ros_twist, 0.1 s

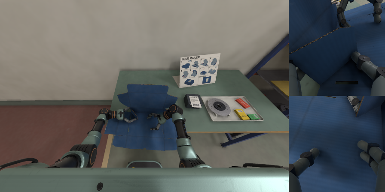R 426 -48 821, -6 67 -74, 98 17 7, 76, tips 0 -43 145, 12 47 147, -12 54 146. L 500 79 827, 15 -94 -29, -93 -4 -37, 62, tips 0 36 145, 12 -45 147, -12 -41 146. Base. Head 0 52. Camera 125 -1 1545, 62 0 -78, 0 -100 0

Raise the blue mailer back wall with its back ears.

right_twist: {linear: {x: 0.000, y: 0.000, z: 0.000}, angular: {x: -0.02, y: 0.00, z: 0.04}}
right_gripper: {position: 0.079}
right_thumb: {thumb_x: 0.000, thumb_y: 0.000, thumb_z: 0.000}
right_index: {index_x: 0.000, index_y: 0.000, index_z: 0.000}
right_middle: {middle_x: 0.000, middle_y: 0.000, middle_z: 0.000}
left_twist: {linear: {x: -0.011, y: 0.008, z: 0.005}, angular: {x: -0.01, y: 0.00, z: 0.07}}
left_gripper: {position: 0.067}
left_thumb: {thumb_x: 0.000, thumb_y: 0.011, thumb_z: 0.000}
left_index: {index_x: 0.000, index_y: 0.012, index_z: -0.001}
left_middle: {middle_x: 0.000, middle_y: 0.000, middle_z: 0.000}
cmd_vel: {linear: {x: 0.000, y: 0.000}, angular: {z: 0.00}}
head: {pan: 0.00, tilt: 0.00}
